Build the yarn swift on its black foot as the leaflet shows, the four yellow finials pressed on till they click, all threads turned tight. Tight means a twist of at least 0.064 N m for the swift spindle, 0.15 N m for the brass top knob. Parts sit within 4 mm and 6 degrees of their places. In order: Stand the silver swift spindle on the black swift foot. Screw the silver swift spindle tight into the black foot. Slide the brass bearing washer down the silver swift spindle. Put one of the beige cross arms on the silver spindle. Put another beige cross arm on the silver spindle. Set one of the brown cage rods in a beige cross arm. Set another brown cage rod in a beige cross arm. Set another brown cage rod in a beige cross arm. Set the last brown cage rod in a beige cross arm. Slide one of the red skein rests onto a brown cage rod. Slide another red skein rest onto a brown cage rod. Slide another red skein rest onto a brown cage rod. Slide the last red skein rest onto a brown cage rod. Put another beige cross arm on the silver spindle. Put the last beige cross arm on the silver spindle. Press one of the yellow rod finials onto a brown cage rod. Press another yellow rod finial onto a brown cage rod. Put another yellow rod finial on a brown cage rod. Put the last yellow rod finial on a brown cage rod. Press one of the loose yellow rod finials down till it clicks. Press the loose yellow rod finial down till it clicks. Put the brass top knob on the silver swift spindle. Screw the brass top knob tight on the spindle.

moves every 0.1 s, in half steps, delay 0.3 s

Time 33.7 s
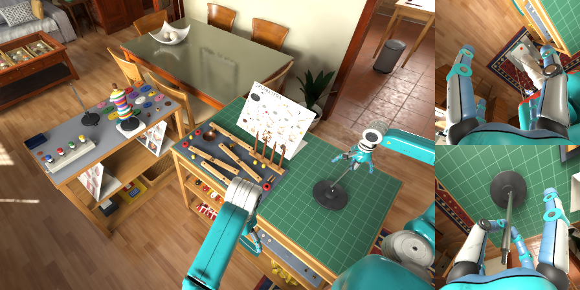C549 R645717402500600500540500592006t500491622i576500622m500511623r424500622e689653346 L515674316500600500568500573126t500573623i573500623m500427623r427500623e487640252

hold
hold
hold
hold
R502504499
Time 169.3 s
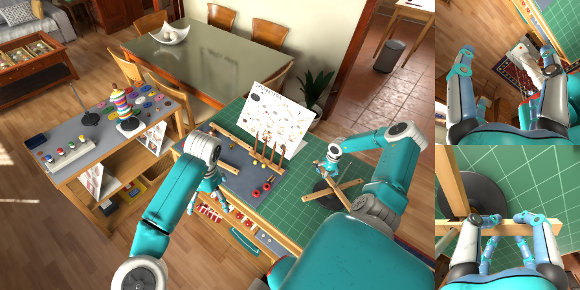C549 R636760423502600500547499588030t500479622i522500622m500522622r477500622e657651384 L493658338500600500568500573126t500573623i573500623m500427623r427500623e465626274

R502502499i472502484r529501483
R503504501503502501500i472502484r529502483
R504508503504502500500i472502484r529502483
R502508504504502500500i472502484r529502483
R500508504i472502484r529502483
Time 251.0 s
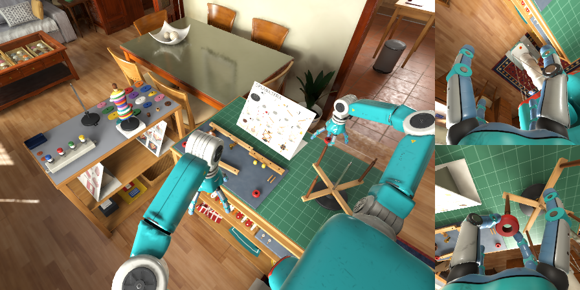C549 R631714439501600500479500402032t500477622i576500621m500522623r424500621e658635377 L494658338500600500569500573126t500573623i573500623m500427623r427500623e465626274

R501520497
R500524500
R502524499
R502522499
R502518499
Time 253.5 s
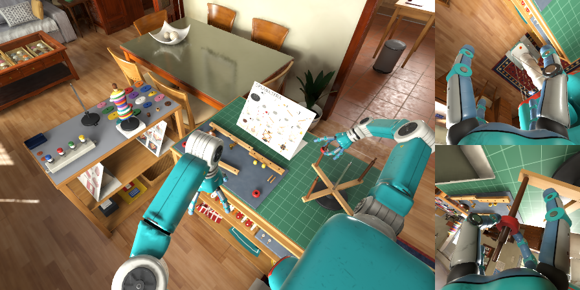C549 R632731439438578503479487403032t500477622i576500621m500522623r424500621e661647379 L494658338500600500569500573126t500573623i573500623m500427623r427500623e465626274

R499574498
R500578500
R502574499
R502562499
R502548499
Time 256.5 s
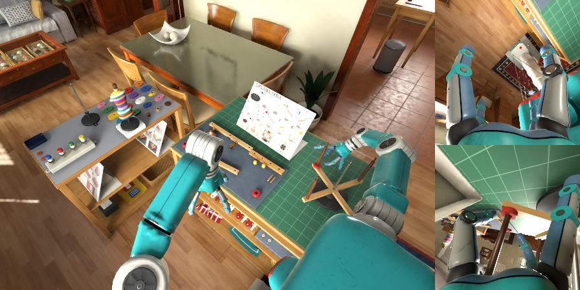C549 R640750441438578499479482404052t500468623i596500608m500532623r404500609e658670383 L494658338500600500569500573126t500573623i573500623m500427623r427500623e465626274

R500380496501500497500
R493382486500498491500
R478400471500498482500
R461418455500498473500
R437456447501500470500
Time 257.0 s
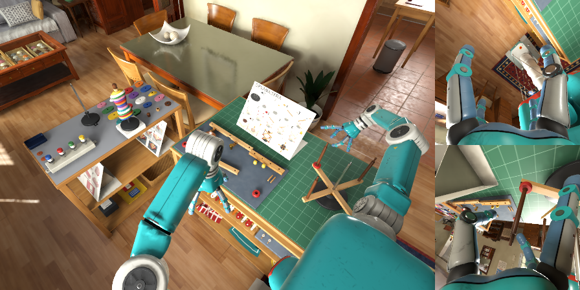C549 R641720446440580499478483404052t500468623i596500609m500532623r404500609e658654382 L494658338500600500569500573126t500573623i573500623m500427623r427500623e465626274

R411504449501502475500
R400542455499502480500
R399560462498504483500
R398566463499504485500
R398566460498504487500
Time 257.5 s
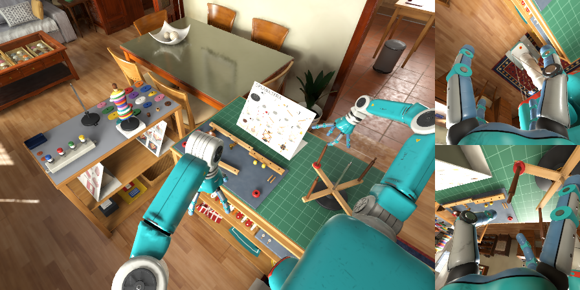C549 R625709434460592500475488404052t500468623i596500609m500533623r404500609e659628372 L494658338500600500569500573126t500573623i573500623m500427623r427500623e465626274

R401564461498506487500
R402564463499506485500
R401564465501506484500
R399564466502506486500
R399566466502506486500
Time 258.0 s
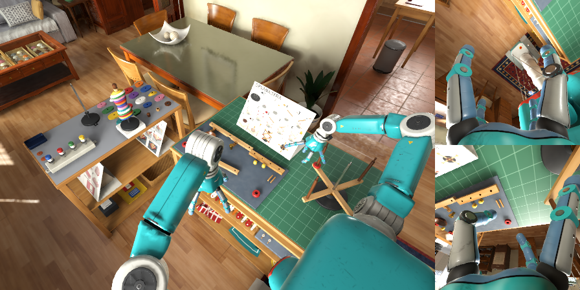C549 R595728422475597499469491405052t500467623i596500609m500533623r404500609e658644381 L494658338500600500569500573126t500573623i573500623m500427623r427500623e465626274

R401564465501506484500
R400566464499506485500
R400566464500506487500
R405564464500504487500
R410562465500504487500
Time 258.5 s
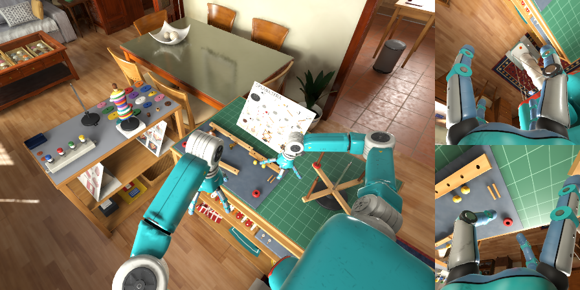C549 R571744414488599500464495407052t500467623i596500609m500533623r404500609e646670390 L494658338500600500569500573126t500573623i573500623m500427623r427500623e465626274

R434558473501504488500
R465554484
R487538493
hold
hold
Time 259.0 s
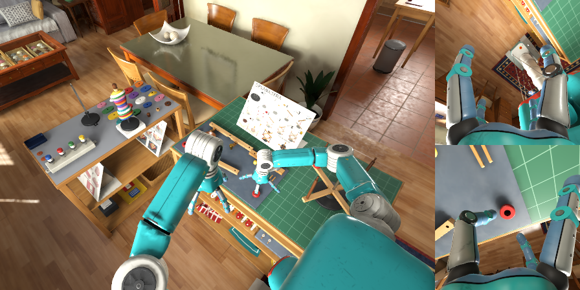C549 R549761405500600500461500408052t500468623i596500609m500533623r404500609e620691394 L494658338500600500569500573126t500573623i573500623m500427623r427500623e465626274

hold
hold
R502518499m500499500
R503532501t500502500m500496499
R504536500t500505499i498500502m500491498r502500502
R504534500t500501500i500500499m500498500r499500500
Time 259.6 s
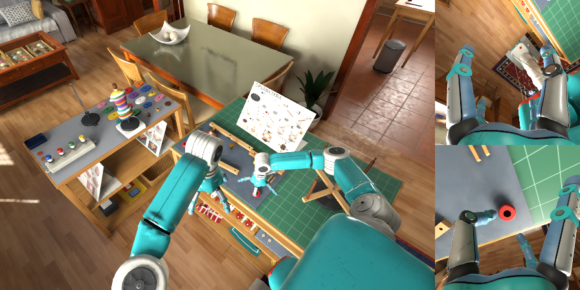C549 R548764405500600500461500408052t500467623i596500609m500533623r404500609e617693393 L494658338500600500569500573126t500573623i573500623m500427623r427500623e465626274

R502532499t500499501m500503501
R502526499
R501520497i502500498
R501516497i502500498
R502512499i502500498
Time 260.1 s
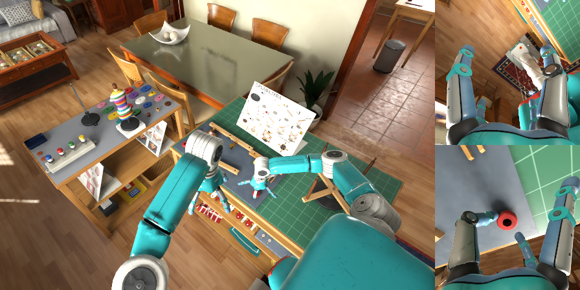C549 R548772405500600500461500408046t500470623i594500610m500529622r404500608e616697391 L494658338500600500569500573126t500573623i573500623m500427623r427500623e465626274

R502508499
R500506500i502500498
Ri502500498
Ri502500498
Ri502500498
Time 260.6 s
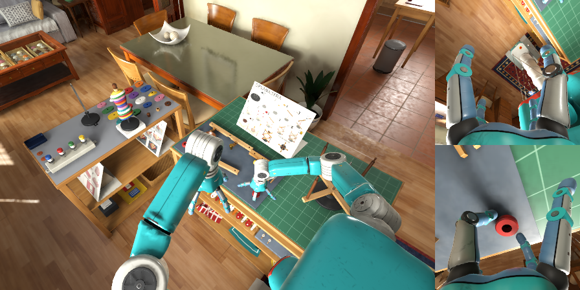C549 R548776405500600500461500408050t500468623i592500612m500532623r403500608e615699390 L494658338500600500569500573126t500573623i573500623m500427623r427500623e465626274

Rt500505500i505500495m500496500
Rm500495500
Rt500505500m500495500
Rt500505500m500495500
Rt500505500m500495500
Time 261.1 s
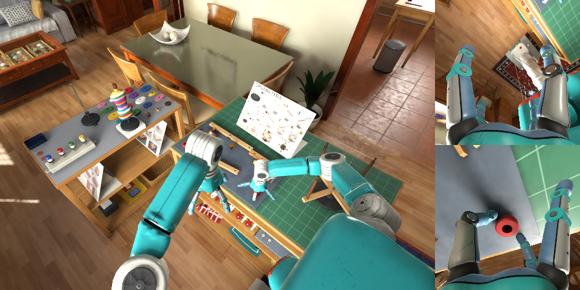C549 R548776405500600500461500408048t500470623i591500613m500531623r403500608e615699390 L494658338500600500569500573126t500573623i573500623m500427623r427500623e465626274

Rt500505500m500495500
Rt500505500m500495500
Rt500503498i504500497m500496498r501500501
Rt500506497i502500498m500491496r503500503
Rt500508496i498500502m500488495r505500504
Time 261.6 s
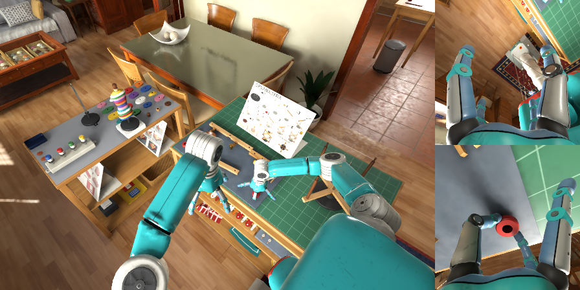C549 R548776405500600500461500408034t500477624i592500612m500524624r403500608e615699390 L494658338500600500569500573126t500573623i573500623m500427623r427500623e465626274

R502496499i495500504r506500505
R502474499t500508497i495500504r505500504
R504450498500498500500i495500504r505500504
R513434495499486498500i494500504r505500504
R525426492500470500500r506500504
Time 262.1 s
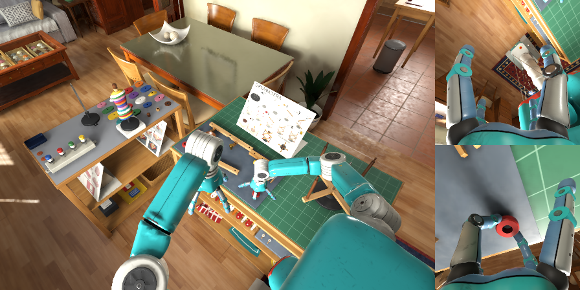C549 R548775405500600500461500408032t500478623i591500613m500523623r409500613e615699390 L494658338500600500569500573126t500573623i573500623m500427623r427500623e465626274

R541420488500452500500r503500502
R554414483500438500500i496500502r502500501
R558410481500432500500i496500502r502500501
R560412481499432498500i496500502r503500502
R559410483499432498500i496500502r504500502
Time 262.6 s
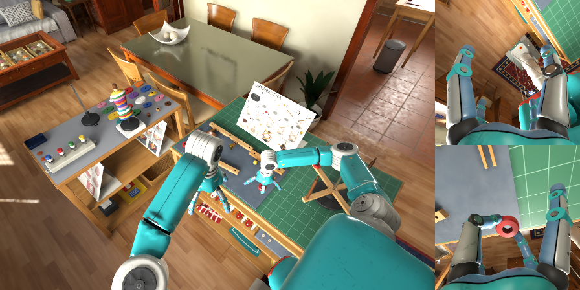C549 R557753403499600500494500400031t500478623i583500618m500523623r415500618e627684395 L494658338500600500569500573126t500573623i573500623m500427623r427500623e465626274

R559410483500432500500i496500502
R562416481500432500500
R566420480499432498500i497500501r502500501
R572428479499432498500r503500501
R578440478500432500500
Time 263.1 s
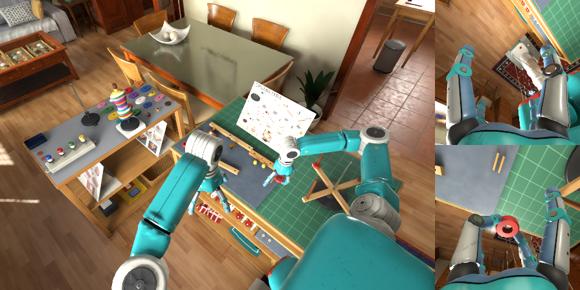C549 R571730399500600500550500413031t500478623i578500621m500523623r420500620e641667393 L494658338500600500569500573126t500573623i573500623m500427623r427500623e465626275

R586452476500432500500
R594462472499430498500m500488495r502500501
R597468470501432497500e526376392
R595476474500436500500e519402393
R571500481500452500500
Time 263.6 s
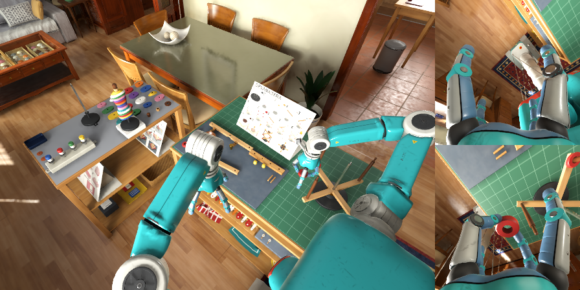C549 R593713393500600500592500461031t500478623i575500622m500523623r423500621e657637379 L494658338500600500569500573126t500573623i573500623m500427623r427500623e465626275

R544522489500470500500
R520522494499486498500
R506510499
hold
R501500497500500500500
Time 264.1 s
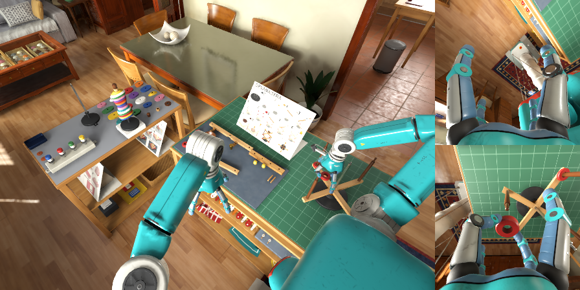C549 R611712388500600500600500504031t500478623i575500622m500523623r425500622e661615358 L494658338500600500569500573126t500573623i573500623m500427623r427500623e465626275

hold
hold
R500502500
hold
R500502500
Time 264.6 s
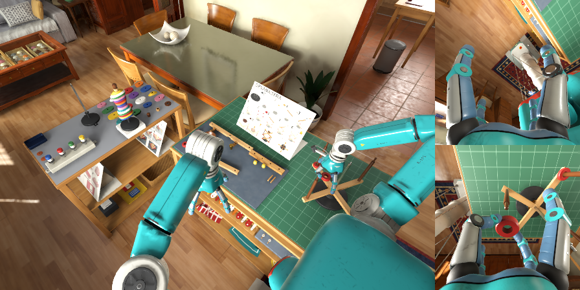C549 R611712388500600500600500504031t500478623i575500622m500523623r425500622e661615358 L494658338500600500569500573126t500573623i573500623m500427623r427500623e465626274

R496506505
R488508508
R486508512498500501500
R486508512
R488508511
R488508508
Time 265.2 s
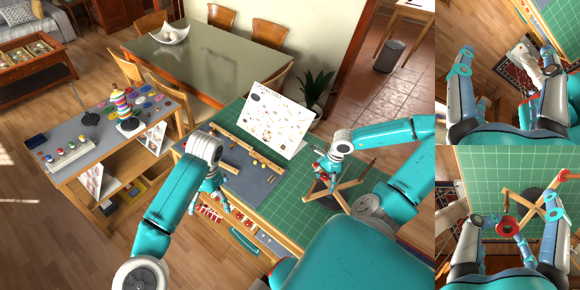C549 R610713389500600500600500504031t500478623i575500622m500523623r425500622e661618361 L494658338500600500569500573126t500573623i573500623m500427623r427500623e465626274

R494510505500500500500
R496514502
R500516500
R501516497
R501520497
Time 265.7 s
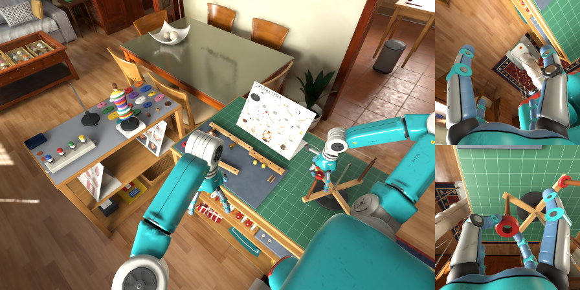C549 R607714392500600499600500504031t500478623i575500622m500523623r425500622e660621365 L494658338500600500569500573126t500573623i573500623m500427623r427500623e465626274

R502524499
R502524499
R499522498
R502518499
R502516499
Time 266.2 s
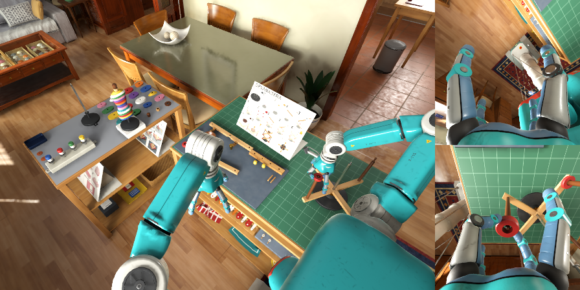C549 R607719392500600499600500504031t500478623i575500622m500523623r425500622e660624368 L494658338500600500569500573126t500573623i573500623m500427623r427500623e465626274

R500524500
R500532500
R502528504482500500500
R503520505461500498500
R501514506445500499500
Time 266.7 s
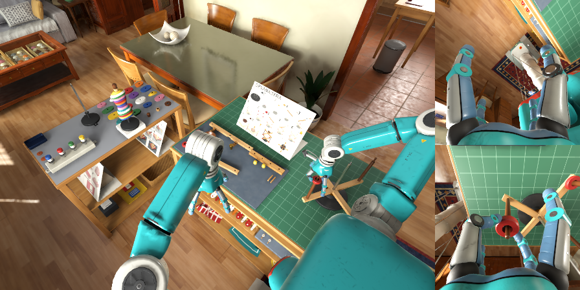C549 R607725392500600499600500504031t500478623i575500622m500523623r425500622e659627371 L494658338500600500569500573126t500573623i573500623m500427623r427500623e465626274

R499514507438500498500
R499514507434500498500
R500514504434498498500
R500512504441498499500
R501510502455500496500
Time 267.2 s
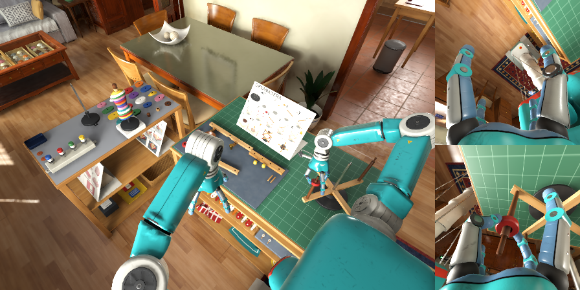C549 R607730392502590456600500504031t500478623i576500622m500523623r425500622e656646383 L494658338500600501569500573126t500573623i573500623m500427623r427500623e465626274

R502506499485500492500
R501504497513500486500
R500504496529500483500
R500508496532498484500
R499520498520498485500
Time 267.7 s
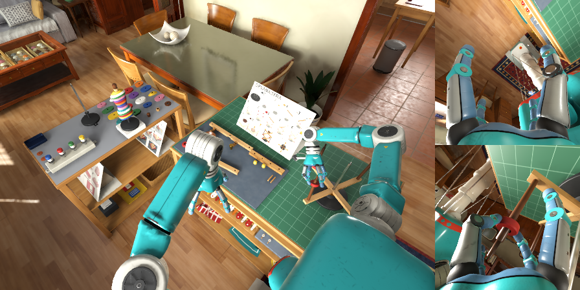C549 R606731393504567426600499505031t500478623i576500622m500523623r425500622e650660389 L494658338500600500569500573126t500573623i573500623m500427623r427500623e465626274

R500532500507500487500
R500550500503500492500
R500564500
R501574497
R501578497
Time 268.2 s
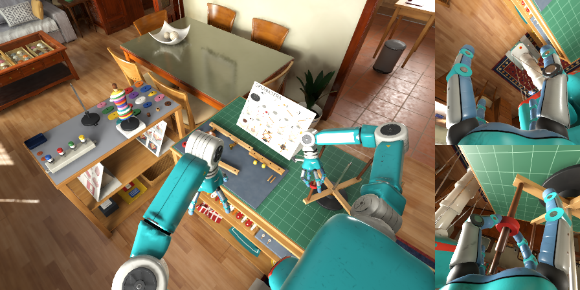C549 R606735392516579440599483504031t500478623i576500622m500523623r425500622e650658389 L494658338500600500569500573126t500573623i573500623m500427623r427500623e465626274

R500572500500500500500
R500562500e482536505
R501546497e485520506
R502532499e490516503
R500516500
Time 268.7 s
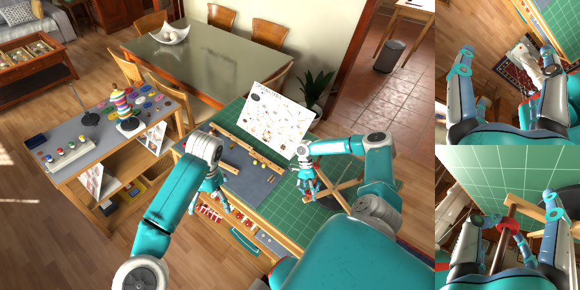C549 R606754392517579441598482504031t500478623i576500622m500523623r425500622e646671390 L494658338500600500569500573126t500573623i573500623m500427623r427500623e465626274

hold
R502504499500500500500
R502502499
hold
hold
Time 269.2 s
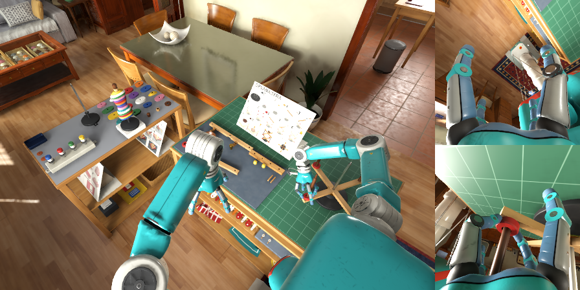C549 R606761392517579441598482504031t500478623i576500622m500523623r425500622e644675391 L494658338500600500569500573126t500573623i573500623m500427623r427500623e465626274

Rt500505498m500494498
Rt500501500m500499500
Rt500499500m500501500
Rt500497500m500502500
Rt500496500m500503500
Rt500492500i505500498m500507500r495500498
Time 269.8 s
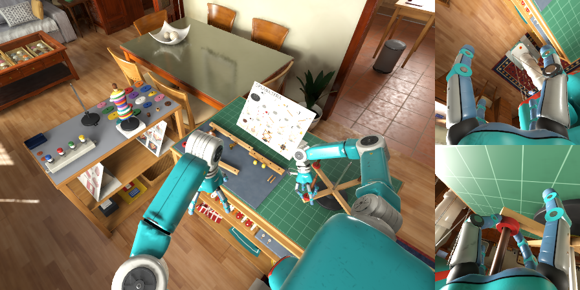C549 R606761392517579441598482504033t500478623i576500622m500524623r425500622e644675391 L494658338500600500569500573126t500573623i573500623m500427623r427500623e465626274

Rt500492500i511500494r488500494
Ri512500493m500505500r484500490
Ri511500493r488500491
Ri509500493
R501496506i508500494r494500495
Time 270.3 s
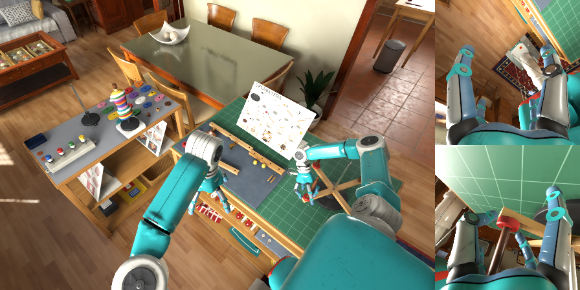C549 R606761392517579441598482504049t500469623i582500618m500531623r416500618e644675391 L494658338500600500569500573126t500573623i573500623m500427623r427500623e465626274

R500486522r495500496
R497474533
R490468532i502500499
R475462522r497500497
R455450509r497500497
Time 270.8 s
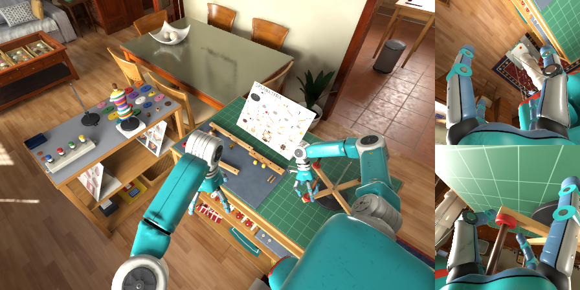C549 R606759396517579441598482504052t500467623i595500610m500532623r409500613e643675391 L494658338500600500569500573126t500573623i573500623m500427623r427500623e465626274

R448434500r497500497
R455414496i501500499r495500495
R471400497
R487392497
R499396498r497500497
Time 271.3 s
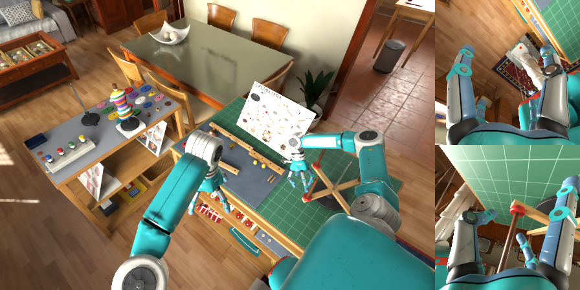C549 R596744400517579441598482504052t500467623i595500610m500532623r408500612e640671393 L494658338500600500569500573126t500573623i573500623m500427623r427500623e465626274

R502406499r497500497
R502422499
R502442499
R502462499
hold
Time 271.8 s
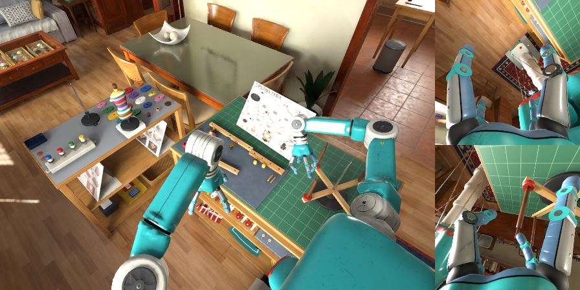C549 R594715399517579441598482504052t500467623i595500610m500532623r407500612e643656392 L494658338500600500569500573126t500573623i573500623m500427623r427500623e465626274

R501498497
hold
hold
B502500500
B508500500
B516500500
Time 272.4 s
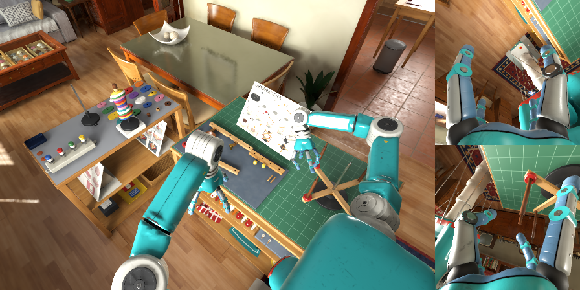C549 R594710399517579441598482504052t500467623i595500610m500532623r407500612e644654392 L494658338500600500569500573126t500573623i573500623m500427623r427500623e465626274

B524500502
B533500505
B541500507
B548501508
B555501508
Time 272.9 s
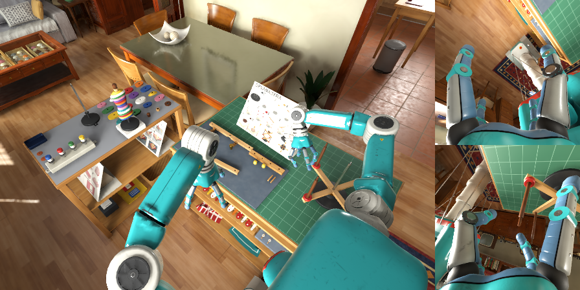C549 R590710403516579440598482503052t500467623i595500610m500532623r407500612e640654395 L490658344500600501570500572126t500573623i573500623m500427623r427500623e460626280

B560501508
B564502508
B567502508
B570502505
B570502503
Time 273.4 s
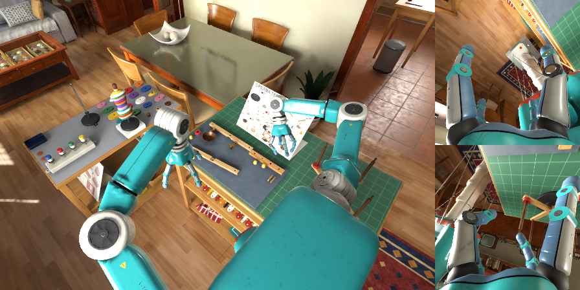C549 R568710425516579440598482503052t500467623i595500610m500532623r407500612e615654419 L467658365500600500570500572126t500573623i573500623m500427623r427500623e435626304

B569502503
B566502502
B564502502
B559502500
B553502499
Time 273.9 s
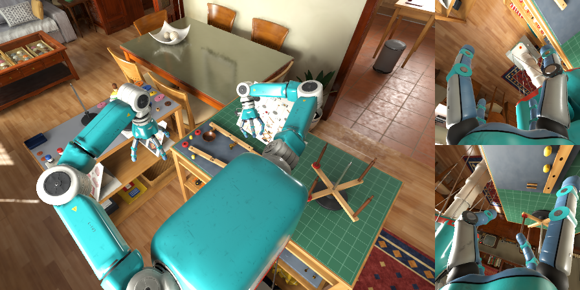C549 R540709449517579441598482504052t500467623i595500610m500532623r407500612e591649443 L441657388499600501569500572126t500573623i573500623m500427623r427500623e407623326

B547502498
B540502494
B532502492
B523502492
B514502492
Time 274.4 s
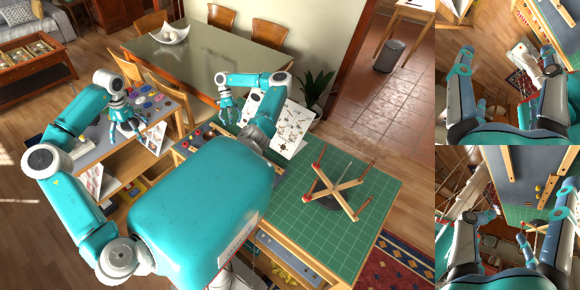C549 R515711471518578440598482506052t500467623i595500610m500532623r407500612e569653462 L416659409501600500567500574126t500573623i573500623m500427623r427500623e390625342

hold
R506496495
hold
hold
hold
